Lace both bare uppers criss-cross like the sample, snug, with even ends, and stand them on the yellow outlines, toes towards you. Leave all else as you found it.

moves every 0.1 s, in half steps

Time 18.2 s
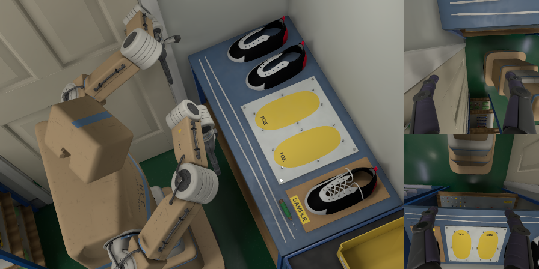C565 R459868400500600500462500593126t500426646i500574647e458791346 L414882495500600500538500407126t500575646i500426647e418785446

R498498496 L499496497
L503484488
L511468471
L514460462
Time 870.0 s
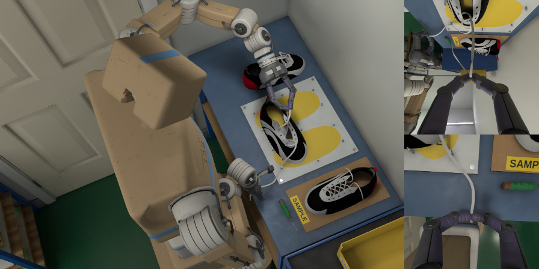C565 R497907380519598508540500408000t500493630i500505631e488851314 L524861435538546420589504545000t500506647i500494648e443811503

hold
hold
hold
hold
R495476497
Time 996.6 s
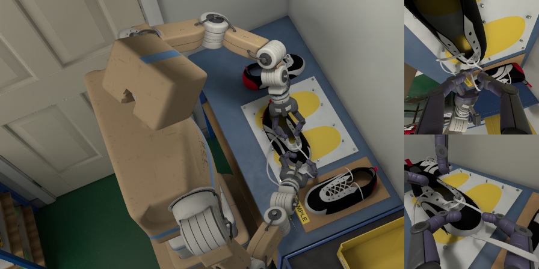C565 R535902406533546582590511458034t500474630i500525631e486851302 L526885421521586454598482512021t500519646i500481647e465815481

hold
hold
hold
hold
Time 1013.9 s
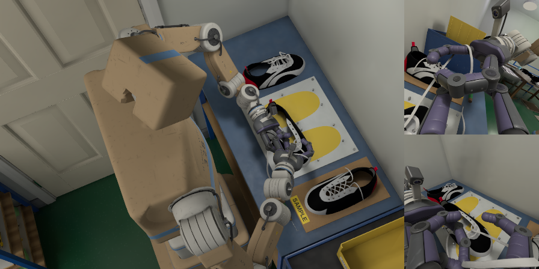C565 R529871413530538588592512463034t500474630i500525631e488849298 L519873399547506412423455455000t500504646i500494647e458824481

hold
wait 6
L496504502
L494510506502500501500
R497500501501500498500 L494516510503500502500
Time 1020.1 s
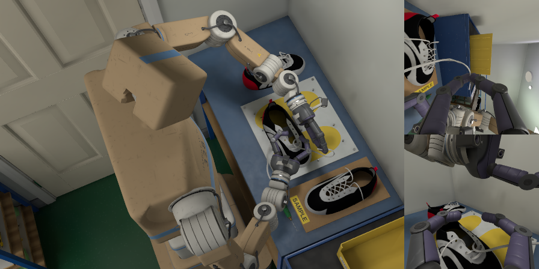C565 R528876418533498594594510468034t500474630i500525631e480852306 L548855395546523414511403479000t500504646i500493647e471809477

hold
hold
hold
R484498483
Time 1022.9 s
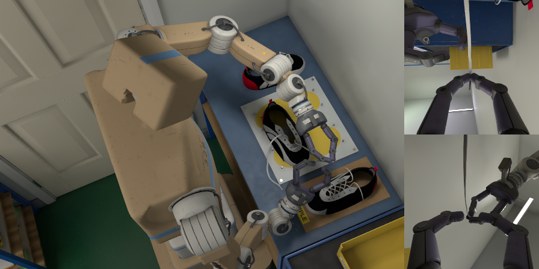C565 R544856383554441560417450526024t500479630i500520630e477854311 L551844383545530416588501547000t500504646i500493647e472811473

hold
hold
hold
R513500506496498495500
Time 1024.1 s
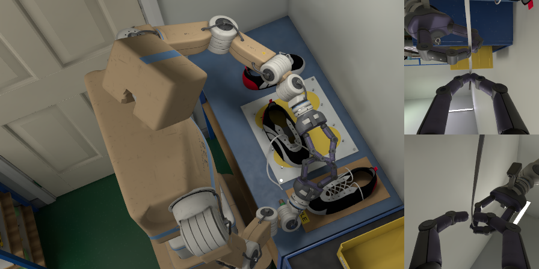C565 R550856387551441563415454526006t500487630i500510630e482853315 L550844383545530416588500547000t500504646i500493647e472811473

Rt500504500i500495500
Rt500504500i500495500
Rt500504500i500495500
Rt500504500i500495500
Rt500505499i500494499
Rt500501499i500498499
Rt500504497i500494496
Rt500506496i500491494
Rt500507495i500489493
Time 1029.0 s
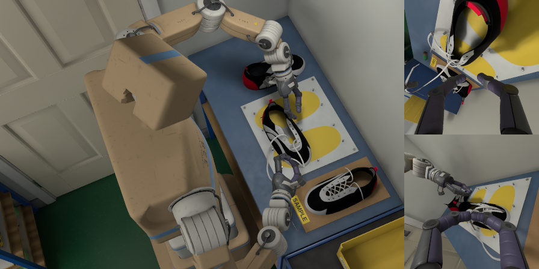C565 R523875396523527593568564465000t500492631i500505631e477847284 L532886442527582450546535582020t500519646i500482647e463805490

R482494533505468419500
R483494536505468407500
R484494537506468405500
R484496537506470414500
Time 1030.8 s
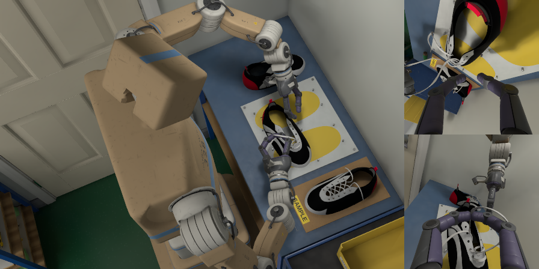C565 R512878419496508600590456507000t500492631i500505631e492848302 L532886442527582450546535582020t500519646i500482647e463805490

R518506497506496532500
R527510498511494547500
R529512499513492552500
R527510498510492548500
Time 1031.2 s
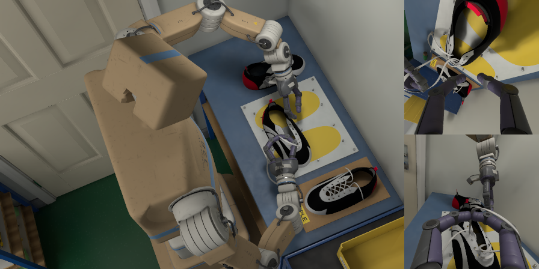C565 R517880418491499600598483508000t500492631i500505631e496848308 L532886442527582450546535582020t500519646i500482647e463805490

R521506496509494536500
R509502496505498519500
R501500498
hold
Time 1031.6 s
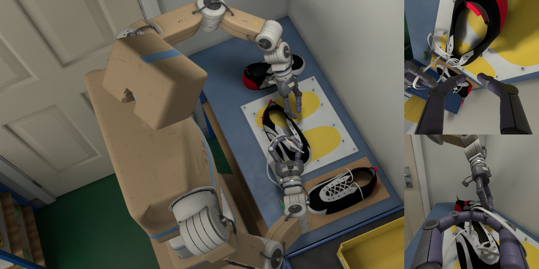C565 R520881418490493599599500510000t500492631i500505631e498847313 L532886442527582450546535582020t500519646i500482647e463805490

hold
hold
R497498505
R496498510
R495498511
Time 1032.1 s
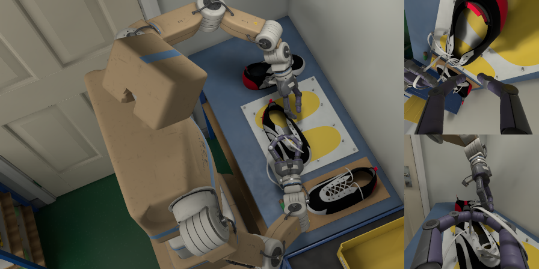C565 R520881419490493599599500510000t500492631i500505631e498847314 L532886442527582450546535582020t500519646i500482647e463805490

R498500508
R498500503
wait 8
R499496497
R498496499
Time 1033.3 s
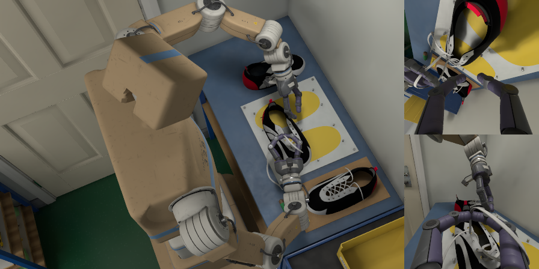C565 R520882420490493599599500510000t500492631i500505631e498847316 L532886442527582450546535582020t500519646i500482647e463805490

R499498502
R501500503
R502506504
R502508504
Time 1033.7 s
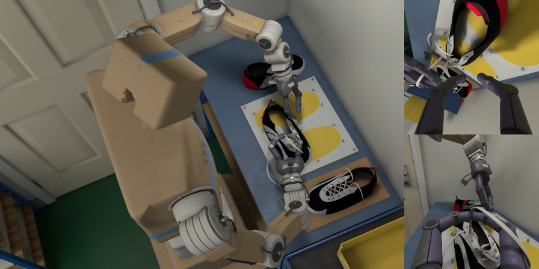C565 R520883421490493599599500510000t500492631i500505631e499846317 L532886442527582450546535582020t500519646i500482647e463805490

R501510503
R502508501
R501504498
hold
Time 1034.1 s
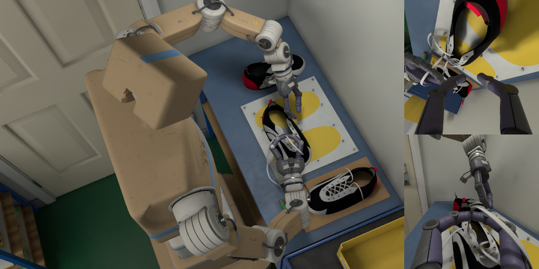C565 R521885421490493599599500510000t500492631i500505631e500846320 L532886442527582450546535582020t500519646i500482647e463805490

hold
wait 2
R500494496
R504492493
R508494491
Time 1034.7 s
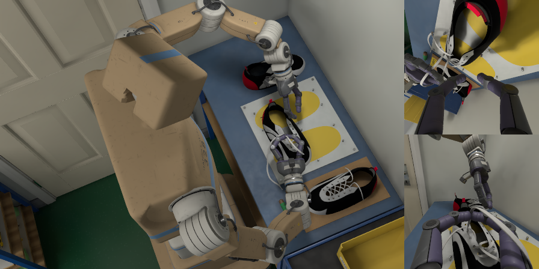C565 R522885421490493599599500510000t500492631i500505631e500846320 L532886442527582450546535582020t500519646i500482647e463805490

R508498491
R505502491
hold
R499498497
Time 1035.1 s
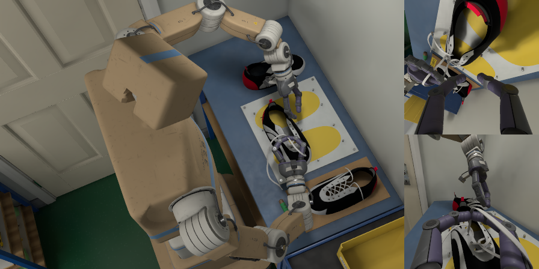C565 R523885420490493599599500510000t500492631i500505631e501845320 L532886442527582450546535582020t500519646i500482647e463805490

R499496497
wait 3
R497502501
R496508502
R495510504
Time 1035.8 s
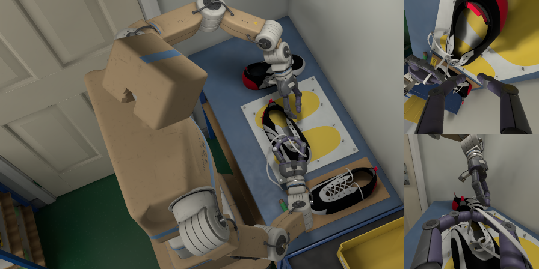C565 R523886420490493599599500510000t500492631i500505631e502845322 L532886442527582450546535582020t500519646i500482647e463805490

R493512503
R493514503
R492512502
hold
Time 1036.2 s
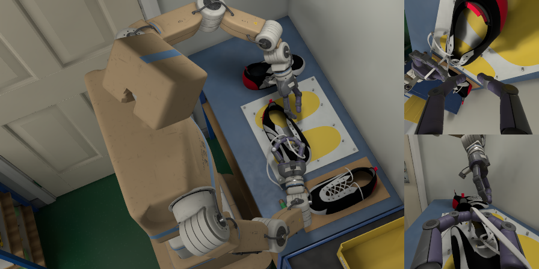C565 R522890421490493599599500510000t500492631i500505631e502844327 L532886442527582450546535582020t500519646i500482647e463805490

R496500500
hold
hold
hold
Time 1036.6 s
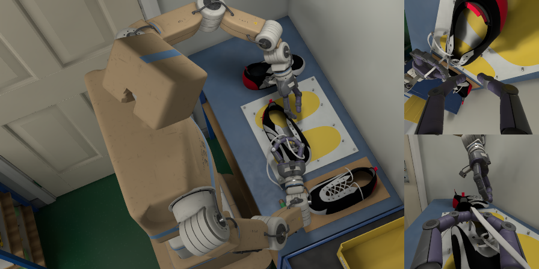C565 R522890421490493599599500510000t500492631i500505631e502844328 L532886442527582450546535582020t500519646i500482647e463805490

R496498495500500493500
R491502495500498481500
R490506494501498472500
R489508495500498469500
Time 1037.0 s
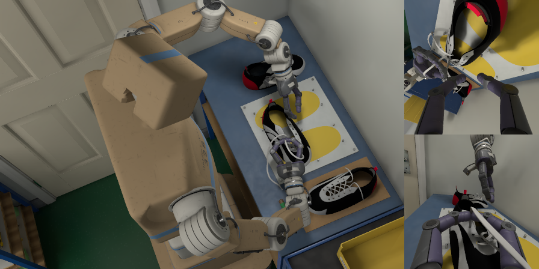C565 R521892420488495599598486511000t500492631i500505631e502844327 L532886442527582450546535582020t500519646i500482647e463805490

R490510496499498467500
R489510495500498465500
R492508498501498463500
R494508499500498462500
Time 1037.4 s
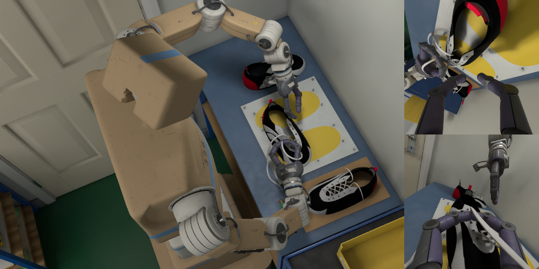C565 R519895420485499599591462513000t500492631i500505631e502844327 L532886442527582450546535582020t500519646i500482647e463805490

R495510501499498460500
R495512501500498458500
R496510502501498461500
R497506501500498469500
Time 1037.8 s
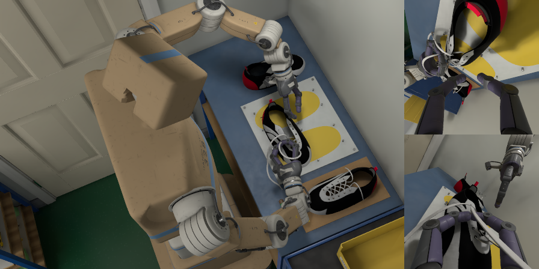C565 R519898421484504599577438515000t500492631i500505631e502843328 L532886442527582450546535582020t500519646i500482647e463805490

R497502501500498481500
hold
R498496499499500497500
hold
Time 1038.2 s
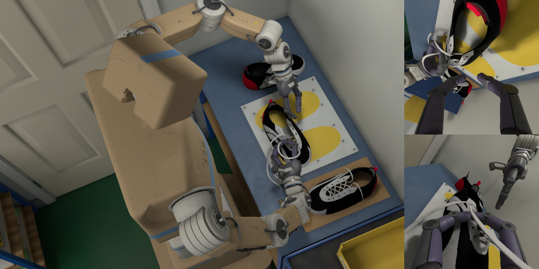C565 R519898421484505599573433515000t500492631i500505631e502843328 L532886442527582450546535582020t500519646i500482647e463805490

hold
R497496498
hold
hold
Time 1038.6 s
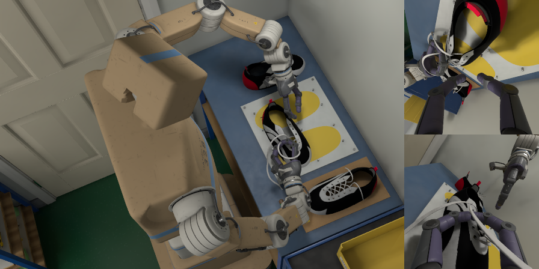C565 R519898421484505599573433515000t500492631i500505631e502843328 L532886442527582450546535582020t500519646i500482647e463805490

hold
L495498497506510494500i500501500
L491496492512524488500t500495498i500508497
L487494487518534483500t500499500i500501500
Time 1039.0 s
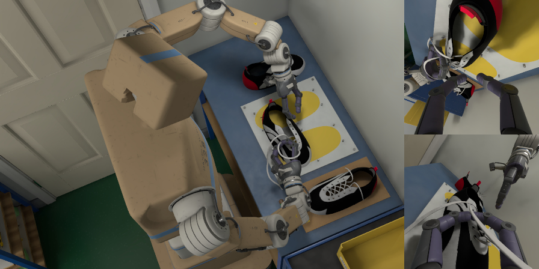C565 R519898421484505599573433515000t500492631i500505631e502843328 L531886441526583451553531579018t500518646i500484646e464805490

L486494484521542478500t500494498i500509497
L483494482525546475500t500502501i500498501
L481492481527550472500t500496499i500507498
L480490479529556468500t500502501i500496502
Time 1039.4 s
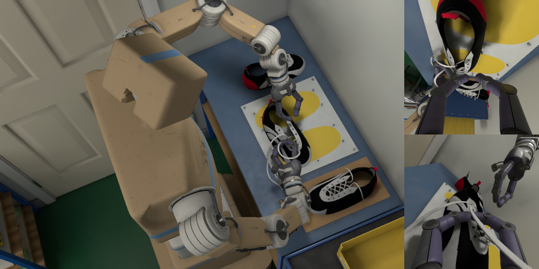C565 R519898421484505599573433515000t500492631i500505631e502843328 L528885438527586457582503557009t500514645i500489645e464801491

L479492478533562466500
L479492478533562466500
L476492478533564466500e511474497
L478494479534566467500
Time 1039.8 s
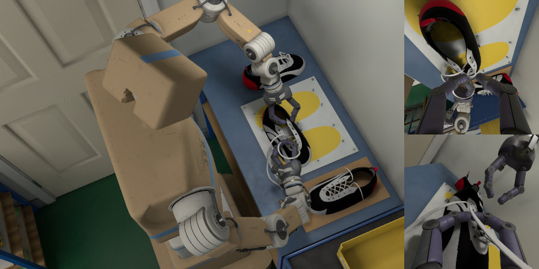C565 R519898421484505599573433515000t500492631i500505631e502843328 L523884434530588464595472513015t500516646i500485647e465797492

L478494479534566467500
L479496480532564470500
L482496484530562474500
L484498488529560476500
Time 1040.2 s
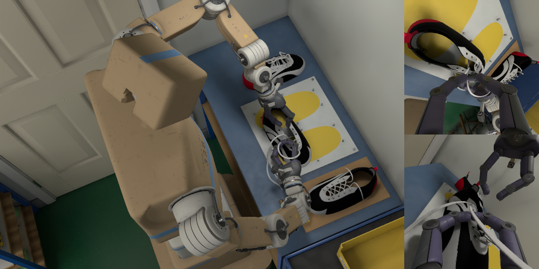C565 R519898421484505599573433515000t500492631i500505631e502843328 L520883431534589469581456462015t500516646i500485647e467793491

L486500489529556480500
L488500493527550483500
L490502496523544489500
L495506501521536496500
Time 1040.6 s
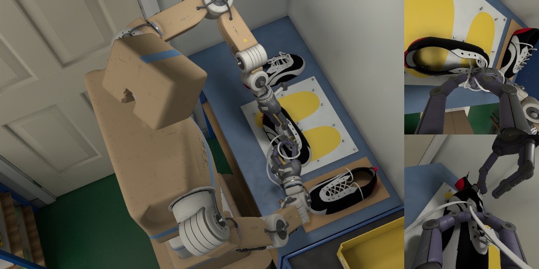C565 R519898421484505599573433515000t500492631i500505631e502843328 L518884430534590473560457433015t500516646i500485647e470790488

L498508508518530502500
L504514516510524511500
L509518527504518516500
L513520529496512518500
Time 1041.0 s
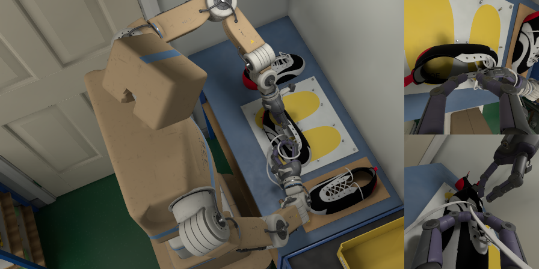C565 R519898421484505599573433515000t500492631i500505631e502843328 L519888434522594474548467419015t500516646i500485647e473788484

L511518528491508515500
L506510518493504507500
hold
L497496501500500500500
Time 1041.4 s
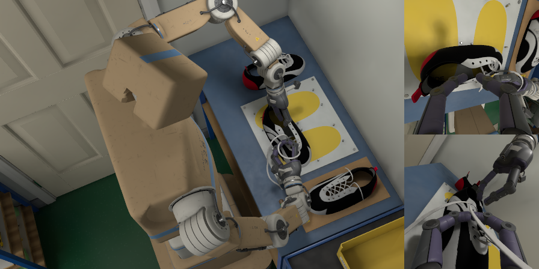C565 R519898421484505599573433515000t500492631i500505631e502843328 L520891437516594470548466419015t500516646i500485647e473790484

hold
hold
L498498499
L498500499
L498510496500504500500
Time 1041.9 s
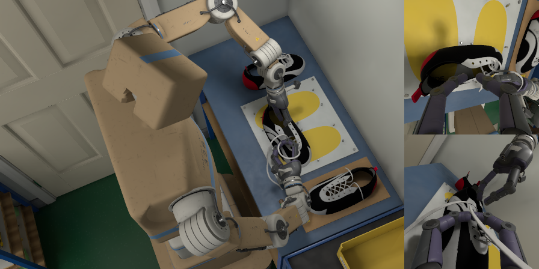C565 R519898421484505599573433515000t500492631i500505631e502843328 L520891437516594470548466419015t500516646i500485647e473790484

L498522496498506499500
L500532496494508499500
L500536496492508498500
L501532494487508494500
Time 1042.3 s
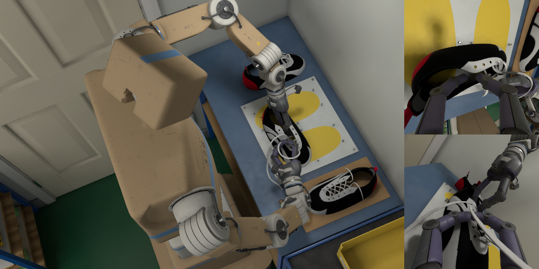C565 R519898421484505599573433515000t500492631i500505631e502843328 L521898436515593465543462418015t500516646i500485647e473795482

L502522492482506491500
L504514486474504489500
L506504483469502486500
L509500482465500484500
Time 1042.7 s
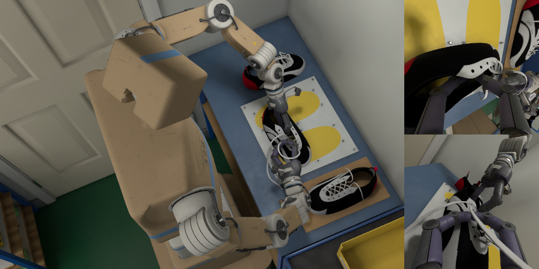C565 R519898421484505599573433515000t500492631i500505631e502843328 L522901433520585450538447424015t500516646i500485647e469803485

L509498482467498485500
L508500484476498490500
L507502485487500494500
L505506484
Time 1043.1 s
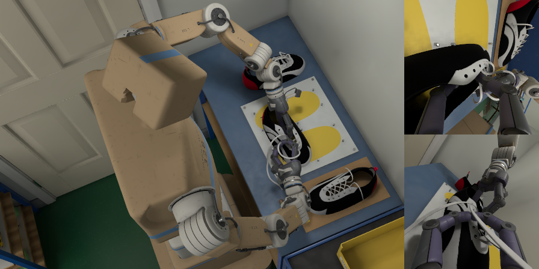C565 R519898421484505599573433515000t500492631i500505631e502843328 L524901429525573437533432435015t500516646i500485647e465809485

L505506484
L503504488
L500504493498500503500
L499502497496500507500
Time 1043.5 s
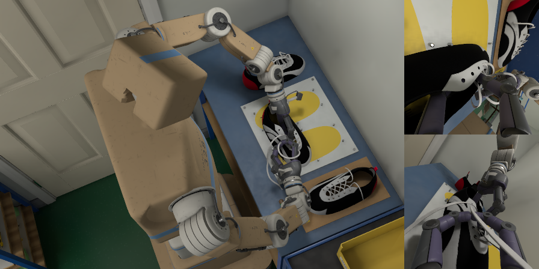C565 R519898421484505599573433515000t500492631i500505631e502843328 L525902427524572436534431436015t500516646i500485647e466811483

L498498499495500509500
L498496499496500507500
hold
hold
